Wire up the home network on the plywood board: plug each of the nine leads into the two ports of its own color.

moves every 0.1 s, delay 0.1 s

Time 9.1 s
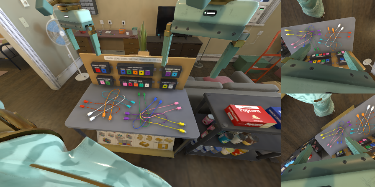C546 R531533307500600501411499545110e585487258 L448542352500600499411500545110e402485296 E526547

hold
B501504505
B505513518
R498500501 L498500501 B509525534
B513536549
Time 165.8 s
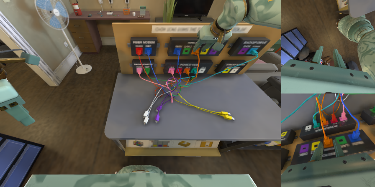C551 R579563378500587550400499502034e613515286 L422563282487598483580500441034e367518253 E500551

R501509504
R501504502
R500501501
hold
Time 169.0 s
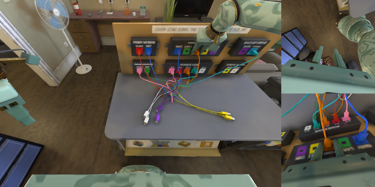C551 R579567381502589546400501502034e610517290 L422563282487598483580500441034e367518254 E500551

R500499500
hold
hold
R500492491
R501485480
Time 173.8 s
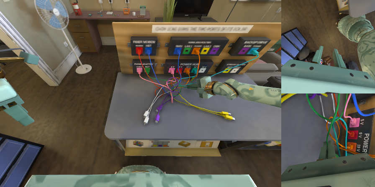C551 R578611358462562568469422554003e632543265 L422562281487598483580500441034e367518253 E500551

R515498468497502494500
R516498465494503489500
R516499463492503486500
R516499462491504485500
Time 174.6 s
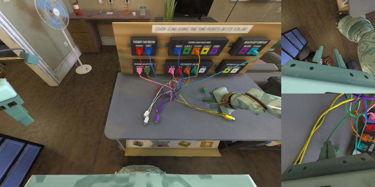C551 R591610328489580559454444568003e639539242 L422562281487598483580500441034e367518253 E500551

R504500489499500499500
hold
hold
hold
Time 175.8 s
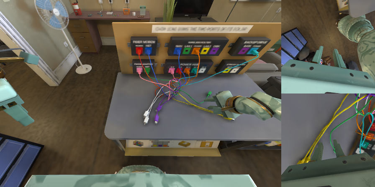C551 R593610325491581557453446570034e639539240 L422562281487598483580500441034e367518253 E500551

R501497500
R504488502
R508480506499498497500
R512481514498494488500
R515487522496489480500
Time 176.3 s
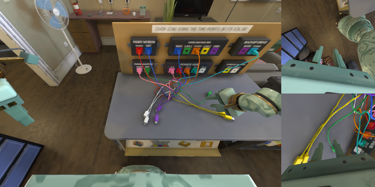C551 R595605326491582557451447569034e639539238 L422562281487598483580500441034e367518254 E500551

R516492527494486476500e495492535
R516497528493485474500
R516501527492485474500
R515505524492486477500
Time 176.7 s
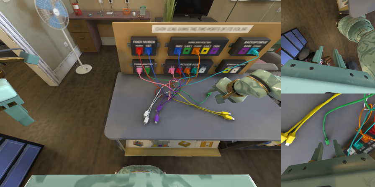C551 R601602337510586550425473560034e637536252 L422562281487598483580500441034e367518253 E500551

R512507520494490484500
R507509513497495492500
R504507506499498497500
R501504502
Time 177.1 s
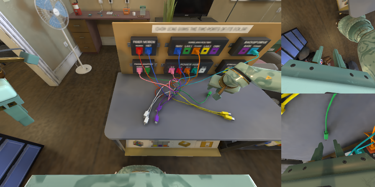C551 R606605346524587544413499549034e632535265 L422562281487598483580500441034e367518253 E500551

R500502500500500500500
hold
hold
R501500499500501500500
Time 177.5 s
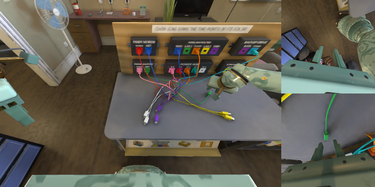C551 R607606346524587544413499549034e632535265 L422562281487598483580500441034e367518253 E500551

R505501498500508500500
R508504497500515500500
R509508497500518500500
R509511497500517500500
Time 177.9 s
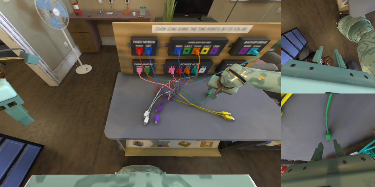C551 R609607345530587540421499561034e632535266 L422562281487598483580500441034e367518253 E500551

R507511497500511500500
R503508498
R501505499
R500504500
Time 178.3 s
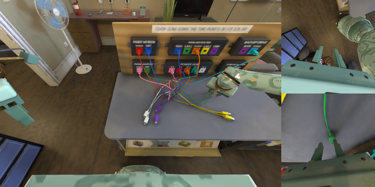C551 R611611345535587536430499571034e630537269 L422562281487598483580500441034e367518254 E500551

R498504501
R496504503
R496505504499500500500
R497507503
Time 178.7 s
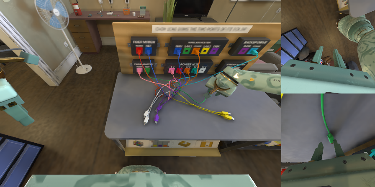C551 R610611346535586536430498571034e630537270 L422562282487598483580500441034e368518254 E500551

R499508501
R500508500
R497503502
R495500503
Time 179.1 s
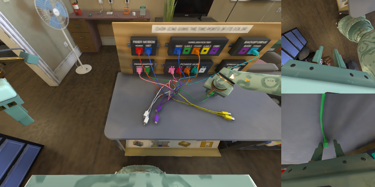C551 R609614347535587536430499571034e628538273 L422562281487598483580500441034e367518253 E500551

R493492503
R492486502
R494487500
R498492499
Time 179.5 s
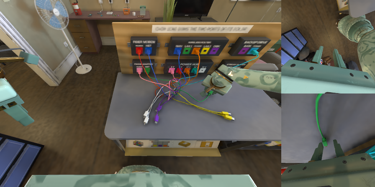C551 R606611348535587536430499571034e627537274 L422562281487598483580500441034e367518253 E500551

R500495500
hold
hold
hold
R507504499500505500500
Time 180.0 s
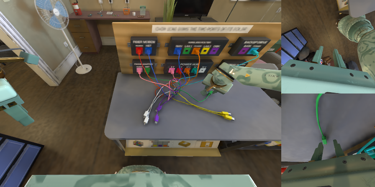C551 R606609348535587536430499571034e627536274 L422562281487598483580500441034e367518253 E500551

R512508499500509499500
R511511500500507499500
R506511500
R503508500
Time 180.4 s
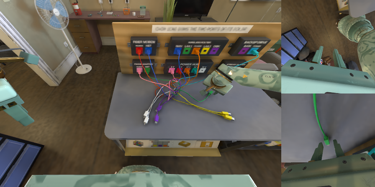C551 R610612348538587532436500577034e627537275 L422562281487598483580500441034e367518253 E500551

R501504500
hold
hold
R500499499
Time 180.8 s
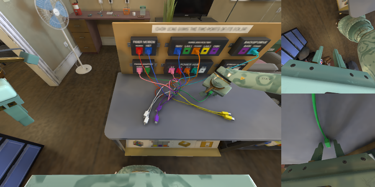C551 R611614348539586532436500577034e627538275 L422562281487598483580500441034e367518253 E500551

hold
R500499499500500500466
hold
R500500500
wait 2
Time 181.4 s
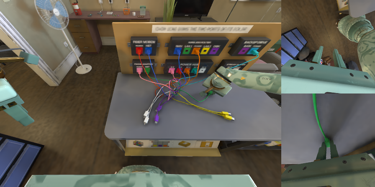C551 R611614348539586532437500577013e627538275 L422562281487598483580500441034e367518254 E500551

hold
R496489496
R492477491500499501500
R485465487499497501500
R478458485498494502500 L501500500
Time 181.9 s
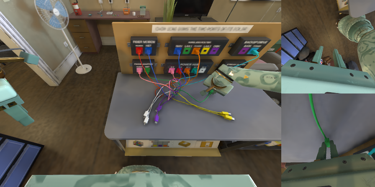C551 R609610346538587533436499577013e628536273 L422562281487598483580500441034e367518253 E500551

R472457485495485504500 L508501507500501499500
R469460486492476506500 L517501515499503497500
R466464488493471507500 L526502522497507491500
R464468489494468508500 L532503527496512484500
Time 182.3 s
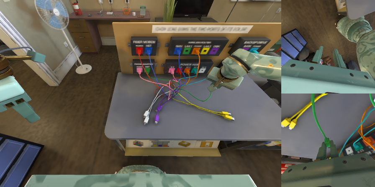C551 R596590339523591534418499557013e631528266 L427563286490598482578497438034e371515261 E500551

R461472489496467508500 L534504529496517479500
R458475490499467508500 L536504530497520475500
R456478492501467508500 L537504530498520473500
R455482493503468508500e499496502 L537504529500520472500
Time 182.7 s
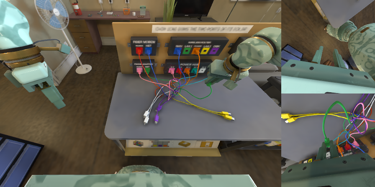C551 R581580335499594535402493518013e632526264 L440564297512596475559473424034e374516269 E500551

R454487493506468508500e498497503 L537504529502519472500
R452490493508468508500 L538504529503518472500
R451494493510469508500 L538504528504517471500
R453497494511471508500 L537505527506516472500
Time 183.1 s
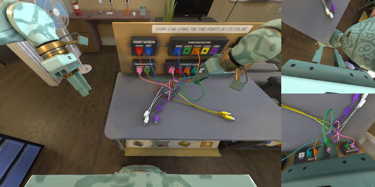C551 R561574332473589536406483470013e631525266 L457566309541585468520457412034e380522279 E500551

R463499495510477507500 L529504521506512477500e512516517
R474500497508484505500 L520502514505507484500e508510510
R478500497508487504500e497499505 L517502510504506487500
R478500496507488504500e495485506 L516502510504506487500
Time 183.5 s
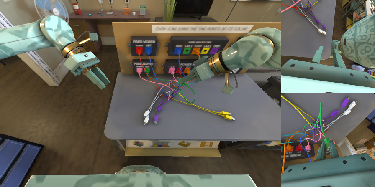C551 R545573331453581535424483438013e630528269 L470568318561570463489461408034e385528286 E500551

R475502497508487504500e489464506 L519503513505506485500
R465504497513482505500e479453514 L528504518507508479500
R459506495517480506500e474464520 L537506520510509474500
R460508496514484505500e478487523 L543509521511508473500
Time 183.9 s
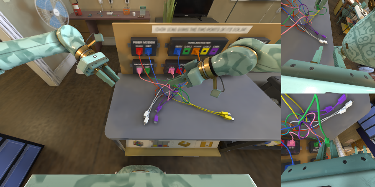C551 R533575330441572535440490420013e624515273 L479570324572557461471473408034e390536292 E500551

R465507496509489504500e483505523 L545508520510507476500
R474506496505494503500e489512518 L541508513506504484500
R483504497e493510512 L535508506503501492500
R490502498 L525506501
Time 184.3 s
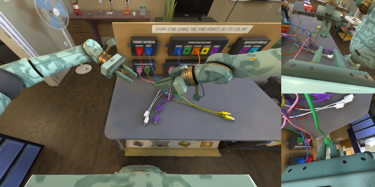C551 R518578328431564534456500410013e617513282 L497573332584536458456497410034e404548300 E500551

R496501499 L515504498
L507502498
L503501498
L501500499
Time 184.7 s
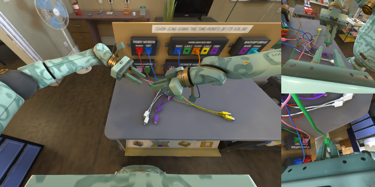C551 R516578328430563534456500410013e616515284 L505575332585534459456499410034e409551302 E500551

hold
hold
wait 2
L506502497
L512505494501501500500
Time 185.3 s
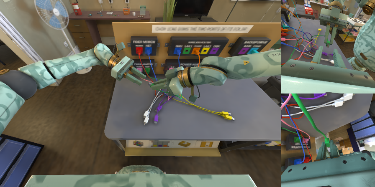C551 R516578328430563534456500410013e616515284 L506575332585534459457499410034e409551302 E500551

L516506492
L517506492
R499499499 L513505493500500499500
L508503495
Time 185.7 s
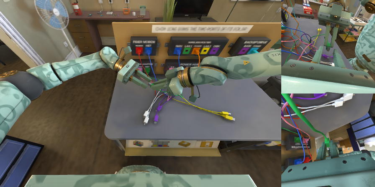C551 R516578328430563534456500410013e616515284 L512578328584534458456500410034e412552303 E500551

L504501498
hold
hold
hold
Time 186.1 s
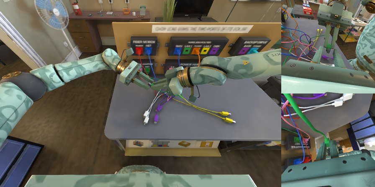C551 R515578328430563534456500410013e615515284 L514579328585533458456500410034e413554303 E500551

L499499499500501500466
hold
hold
hold
hold
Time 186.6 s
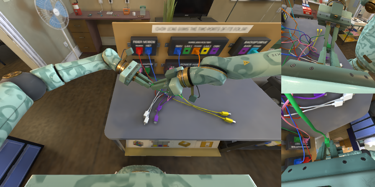C551 R515578328430563534456500410013e616515284 L514579328584533458455500411013e413554303 E500551

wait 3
L498499500500500500510
L497498501500500500506
hold
L499499500
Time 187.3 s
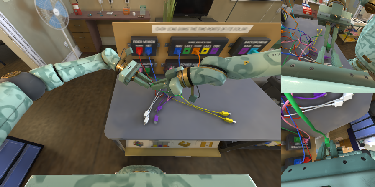C551 R515578328430563534456500410013e616515284 L513578328584533458455499411019e413553303 E500551

hold
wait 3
L500500499500500500481
hold
hold
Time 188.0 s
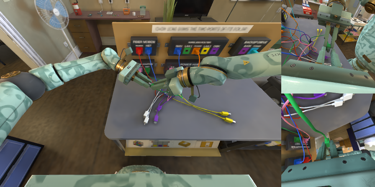C551 R515578328430563534456500410013e616515284 L513578328584533458455499411008e413553303 E500551

hold
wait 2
R500500500501500500521
hold
R500499500500500500500
